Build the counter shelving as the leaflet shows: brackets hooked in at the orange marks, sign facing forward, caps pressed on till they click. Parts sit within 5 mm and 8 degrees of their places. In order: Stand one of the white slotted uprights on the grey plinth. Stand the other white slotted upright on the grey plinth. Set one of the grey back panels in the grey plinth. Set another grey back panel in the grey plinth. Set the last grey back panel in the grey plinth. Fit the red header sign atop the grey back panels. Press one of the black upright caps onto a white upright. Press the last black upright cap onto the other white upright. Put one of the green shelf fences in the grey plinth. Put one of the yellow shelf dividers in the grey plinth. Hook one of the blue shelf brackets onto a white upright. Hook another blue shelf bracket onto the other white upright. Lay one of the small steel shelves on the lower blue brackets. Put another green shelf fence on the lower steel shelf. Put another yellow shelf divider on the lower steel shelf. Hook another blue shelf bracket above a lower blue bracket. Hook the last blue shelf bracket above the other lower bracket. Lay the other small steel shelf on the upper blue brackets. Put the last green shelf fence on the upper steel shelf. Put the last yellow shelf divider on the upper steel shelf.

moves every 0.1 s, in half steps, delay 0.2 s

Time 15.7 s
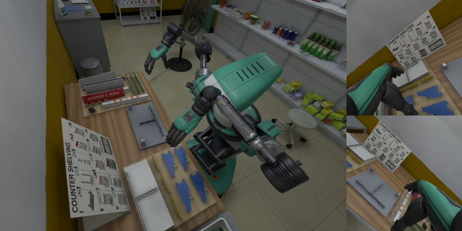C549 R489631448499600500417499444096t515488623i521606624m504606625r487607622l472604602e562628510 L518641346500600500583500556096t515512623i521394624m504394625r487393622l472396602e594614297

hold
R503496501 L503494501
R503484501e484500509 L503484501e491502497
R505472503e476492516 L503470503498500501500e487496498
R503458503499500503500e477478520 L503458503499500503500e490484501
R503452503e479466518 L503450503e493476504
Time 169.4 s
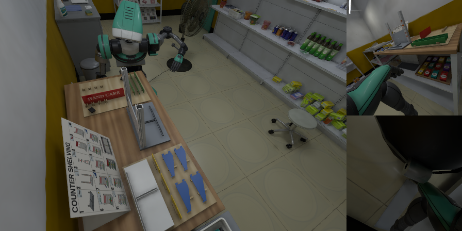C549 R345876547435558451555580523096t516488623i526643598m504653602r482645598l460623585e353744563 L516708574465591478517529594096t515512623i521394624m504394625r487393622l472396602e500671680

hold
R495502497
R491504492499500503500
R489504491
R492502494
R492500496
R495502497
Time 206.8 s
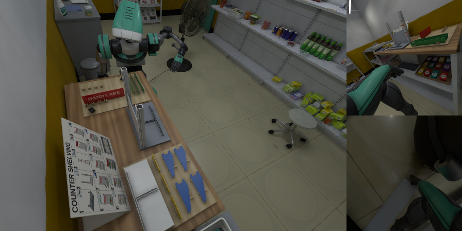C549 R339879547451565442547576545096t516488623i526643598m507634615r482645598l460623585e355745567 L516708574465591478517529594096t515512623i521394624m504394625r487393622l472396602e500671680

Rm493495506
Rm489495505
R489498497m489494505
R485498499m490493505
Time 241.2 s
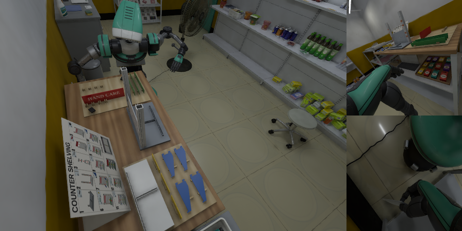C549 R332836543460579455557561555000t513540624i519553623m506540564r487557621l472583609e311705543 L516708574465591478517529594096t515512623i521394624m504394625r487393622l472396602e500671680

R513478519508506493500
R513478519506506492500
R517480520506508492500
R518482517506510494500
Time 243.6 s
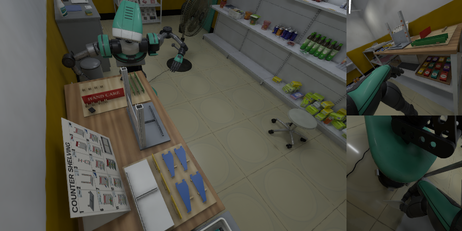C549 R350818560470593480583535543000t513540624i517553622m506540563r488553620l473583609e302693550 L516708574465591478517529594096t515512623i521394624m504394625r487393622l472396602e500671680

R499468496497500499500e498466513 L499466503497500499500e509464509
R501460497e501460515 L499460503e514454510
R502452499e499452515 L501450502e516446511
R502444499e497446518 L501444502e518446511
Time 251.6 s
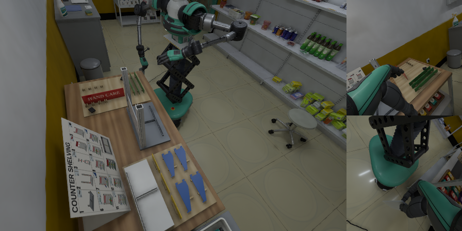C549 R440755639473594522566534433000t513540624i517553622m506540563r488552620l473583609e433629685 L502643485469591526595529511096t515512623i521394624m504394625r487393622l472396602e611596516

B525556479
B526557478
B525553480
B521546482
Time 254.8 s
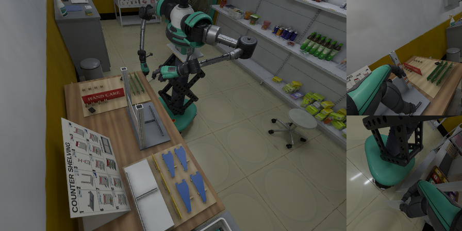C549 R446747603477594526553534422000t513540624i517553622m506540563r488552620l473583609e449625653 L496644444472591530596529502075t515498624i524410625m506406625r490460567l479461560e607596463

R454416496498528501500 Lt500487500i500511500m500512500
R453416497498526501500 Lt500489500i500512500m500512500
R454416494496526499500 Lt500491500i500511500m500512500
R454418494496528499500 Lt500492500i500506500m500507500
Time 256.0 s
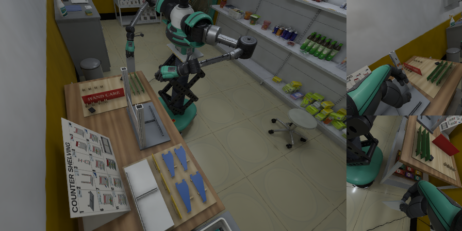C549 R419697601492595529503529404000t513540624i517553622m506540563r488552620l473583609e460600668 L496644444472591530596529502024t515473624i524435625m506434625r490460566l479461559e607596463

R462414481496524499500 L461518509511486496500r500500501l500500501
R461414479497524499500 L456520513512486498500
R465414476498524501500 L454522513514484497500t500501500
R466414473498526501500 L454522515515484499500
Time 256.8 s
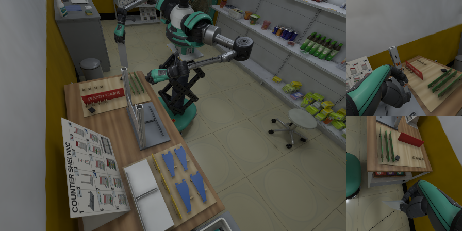C549 R406662592502597526470525408000t513540624i517553622m506540563r488552620l473583609e461596669 L481651449468586539594524523024t515473624i524433625m506434625r490460566l478460560e599594453

R472414467498524501500 L460514526516488503500
R475414464498524501500 L463512527518488504500
R481418456498524501500 L466512530519490506500
R487422448498524501500e452502463 L468510530517490507500
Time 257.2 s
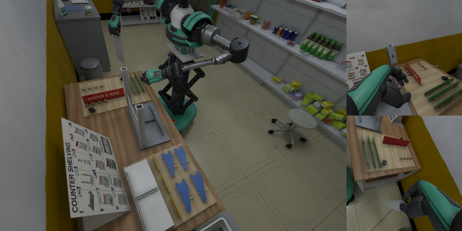C549 R400644586506597523454523414000t513540624i517553622m506540563r488552620l473583609e456598665 L472654454463581546591523533024t515473624i524433625m506434625r490460566l478460560e593595448

R498430437498522501500e449496456 L470508529516490505500
R508438430500520500500 L472506530518492504500
R523454423500518500500 L474506530519492506500
R530466420498516501500 L474504530520492508500
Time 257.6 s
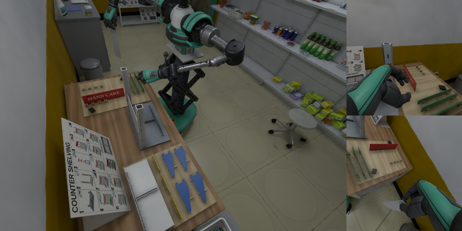C549 R398629575509598520440521423000t513540624i517553622m506540563r488552620l473583609e447598658 L466656461457573553588521542024t515473624i524433625m506434625r490460566l478460560e587597445

R532480432498512501500 L479502526515494506500
R524490452 L487500519510496505500
R520496466500504500500e491500484 L492500513508498504500e495514497
R518498471 L493500511508498504500e498516501
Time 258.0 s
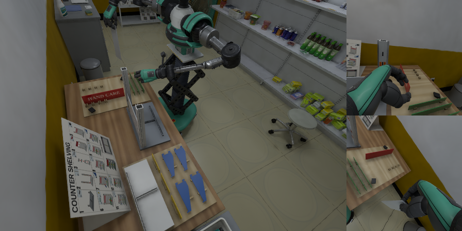C549 R404623560511598518433521429000t513540624i517553622m506540563r488552620l473583609e437598647 L461656467451564559585520549024t515473624i524433625m506434625r490460566l478460560e583599442

R518498471501502502500e493500485 L491498511508498504500e496518499
R519498468501504502500 L492504513509498501500e494512500
R523498463500504500500 L489498516509498503500
R525500460500504500500 L491502518511498503500
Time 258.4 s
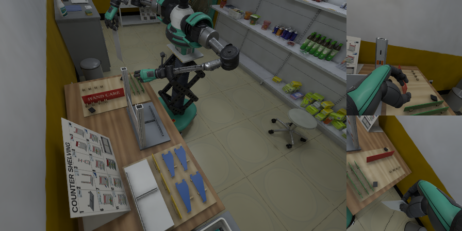C549 R407623554511598517431520430000t513540624i517553622m506540563r488552620l473583609e434598643 L459656469449560562584519551024t515473624i524433625m506434625r490460566l478460560e582602442

R526498458500504500500 L491498518512498504500
R532500449500504500500 L488498521515498508500
R540500436500506500500 L487498525518498509500e468486485
R544500429500506500500 L486498528520496508500
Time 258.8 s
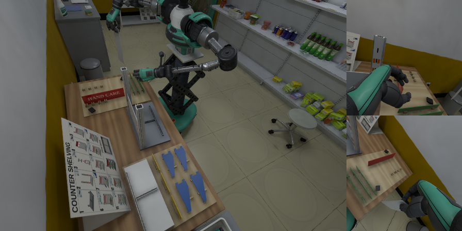C549 R413623546512598517429521432000t513540624i517553622m506540563r488552620l473583609e430598636 L457656473447554565582516554024t515473624i524433625m506434625r490460566l478460560e579603440

R545498426500508500500 L486496528519496506500
R546502428498508501500 L488496527521496506500
R546500428499506503500 L488494527522496508500e472504492
R544500429499506503500 L488494527520496508500e477510493
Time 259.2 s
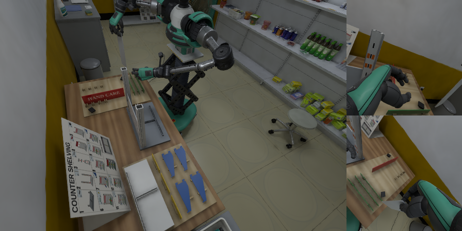C549 R421623531513598516426521436000t513540624i517553622m506540563r488552620l473583609e426597623 L454655479443542570580513558024t515473624i524433625m506434625r490460566l478460560e573600438

R544500429500508500500 L491494528519496506500
R542498431498508501500 L492492526519496506500
R542500435498506501500 L492492526519498506500e475510496
R532500449 L492494526519498506500e482514496
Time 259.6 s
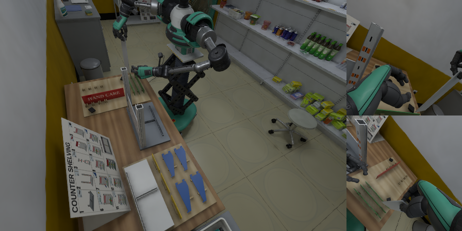C549 R430623516514598515423520440000t513540624i517553622m506540563r488552620l473583609e423596606 L451653484439529574578508562024t515473624i524433625m506434625r490460566l478460560e567602436

R524500465500504500500 L492494522516498505500e482514497
R513498481 L496496514509498503500
hold
hold
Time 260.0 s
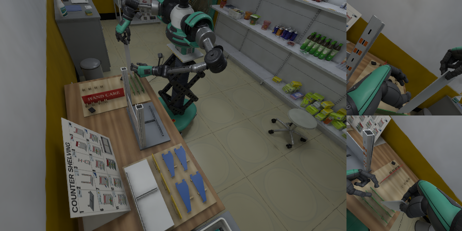C549 R436624507514598514421520442000t513540624i517553622m506540563r488552620l473583609e424594594 L450652489437517576577503564024t515473624i524433625m506434625r490460566l478460560e563604435

hold
L489504518501500497500
L477508537e460514494
L469510553503500495500
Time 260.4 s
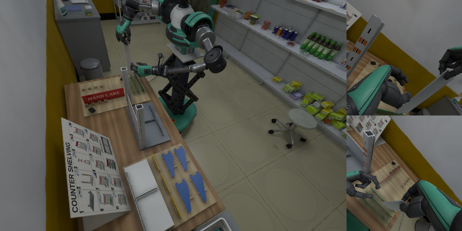C549 R436623506514598514421520442000t513540624i517553622m506540563r488552620l473583609e424594593 L449652490437517575577503564024t515473624i524433625m506434625r490460566l478460560e562604435

L468510555502498493500
L468510551503498495500
L470508544
L475506534
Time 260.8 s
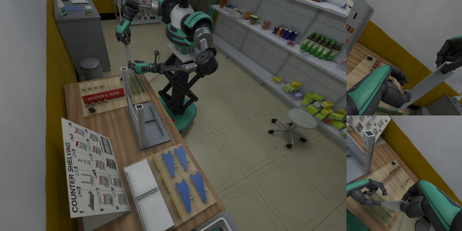C549 R436624506514598514421520442000t513540624i517553622m506540563r488552620l473583609e424594593 L443654500437518575577499564024t515473624i524433625m506434625r490460566l478460560e552607434

L479506526
L488504515
hold
hold
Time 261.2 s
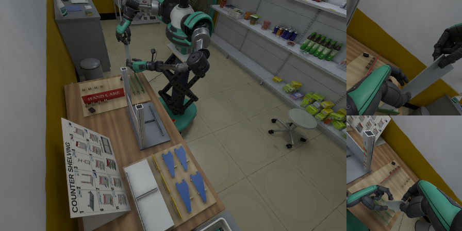C549 R436624506514598514421520442000t513540624i517553622m506540563r488552620l473583609e424594593 L438655506437518575576499564024t515473624i524433625m506434625r490460566l478460560e541610435

hold
hold
Lt500498500i500503500m500502500
Lt500496500i500505500m500504500
Lt500496500i500505500m500504500
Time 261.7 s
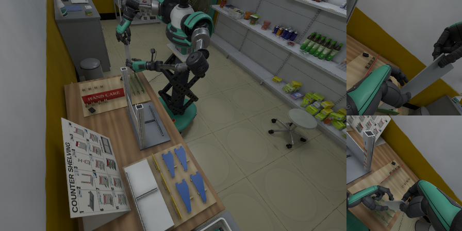C549 R436624506514598514421520442000t513540624i517553622m506540563r488552620l473583609e424594593 L438655507437518575576499565024t515473624i524434625m506434625r490460566l478460560e540610435

Lt500496500i500505500m500504500
Lt500497500i500505500m500504500
Lt500497500i500506500m500504500
Lt500496500i500506500m500504500
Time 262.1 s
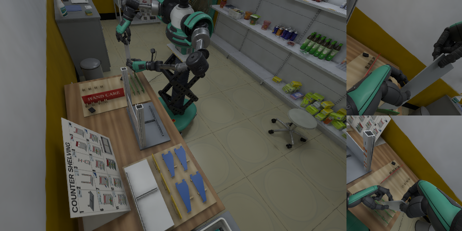C549 R436624506514598514421520442000t513540624i517553622m506540563r488552620l473583609e424594593 L438655507437518575576499565014t515468624i524440626m506438625r490460566l478460560e540610435

Lt500496500i500506500m500504500
Lt500496500i500506499m500505500
Lt500496500m500505500
Lt500501500i499501499m500505500
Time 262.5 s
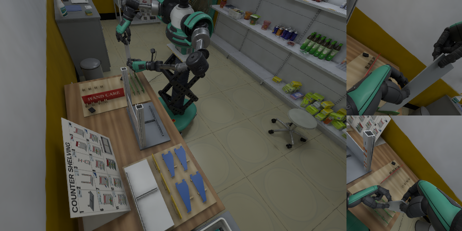C549 R436624506514598514421520442000t513540624i517553622m506540563r488552620l473583609e424594593 L438655507437518575576499565004t515464624i524446626m506444625r490460566l478460560e540610435

Lt500496499i499503499m500501499
Lt501488496i498506498m500503498r500500497l500500498
Lt502481493i498509497m499505496l501500497
Lt502482493i497510496m499506496r500500497
Lt502482493i497511496m499507496r500500497l501499498
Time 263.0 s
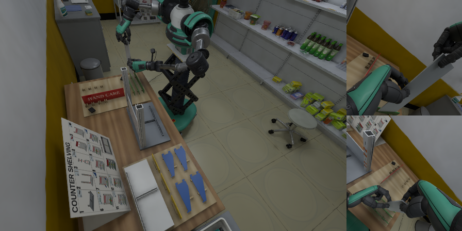C549 R436624506514598514421520442000t513540624i517553622m506540563r488552620l473583609e424594593 L438655507437518575576499565001t515463624i524448626m506447625r490460566l478460559e540610435

Lr500500497l501500498
Lr500500497l500500498
Lr500500497l500500498
Rt503500499i500505500r500508500
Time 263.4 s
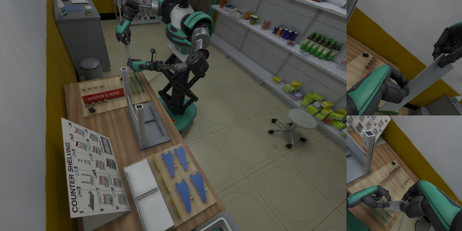C549 R436624506514598514421520442000t513540624i517553622m506540563r488552620l473583609e424594593 L438655507437518575576499565000t515462624i524448626m505447624r490460561l479460555e540610435

Rt506484500i499507500r501507499 Lm500507497r500499497l500499498
Rt510484500i499507500r502507499
Rt506482500i499507499r501508500
Rt498487500i499509501r499510501 Lr500499499l500499498
Rt494494500i502512502r498511502
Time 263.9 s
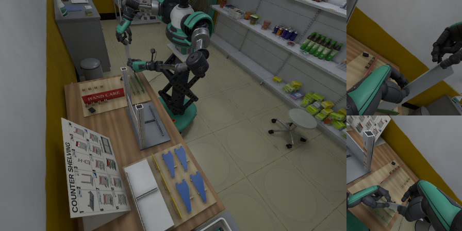C549 R436623506514598514421520442006t519529624i516559622m506540563r489559619l473583609e424594593 L438656507437518575576498565000t515462624i524449626m506447624r490459558l478459553e540610435

Rt494499500i503510503r499509502
Rt497502500i504506502 Lr499499499
Ri503502501
hold
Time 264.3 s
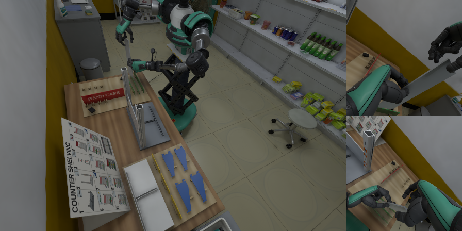C549 R436623506514598514421520442023t516518624i518572624m506540563r488572621l473583609e424594593 L438655507437518575576499565000t514462624i524449626m506447625r490459557l478458551e540610435

hold
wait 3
R502498499
hold
hold
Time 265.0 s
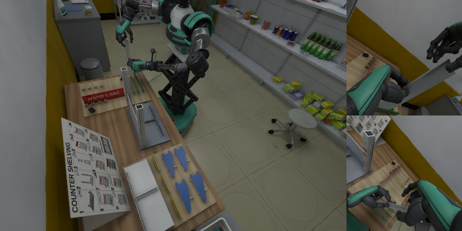C549 R436623506514598514421520442022t515520624i521574625m506540563r488574622l473583609e424594593 L438655507437518575576499565000t514462624i524449626m506447625r490458556l478458551e540610435

hold
R497480499
R493460498
R485446505
R480446517e501470515
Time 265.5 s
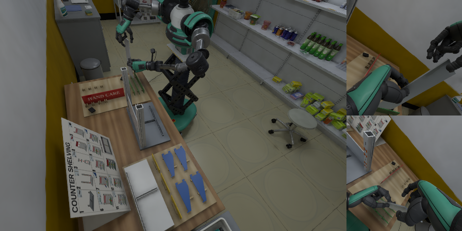C549 R436622506514598514421520442022t515520624i521574625m506540563r488574622l473583609e424594593 L438655507437518575576499565000t514462624i524449626m506447625r490458556l478458551e540610435

R477454525e499478522
R479468526e499486522
R487484517
hold
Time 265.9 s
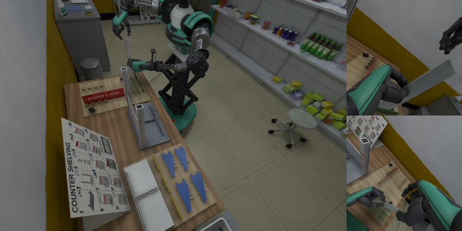C549 R433612509514598514421519442022t515520624i521574625m506540563r488574622l473583609e425589595 L438655506437518575576499565000t514462624i524449626m506447625r490458556l478458551e540610435

hold
R502500499
hold
Rt500497501i501505501m500499505r500500499
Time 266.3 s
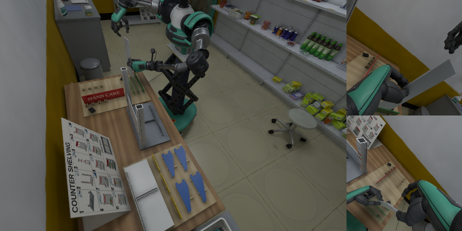C549 R431610511514598514421520442022t515520624i521574625m506540563r488574622l473583609e425588597 L438655507437518575576499565000t514462624i524449626m506447625r490458556l478458551e540610435

Rt499487502i501513502m499500524r500487494l501492500
Rt500477501i502523501m499526553r501470476l504473493
Rt500475499i502523499m501559554r502468456l506458473
Rt500481497m501557534r501483458l504466456
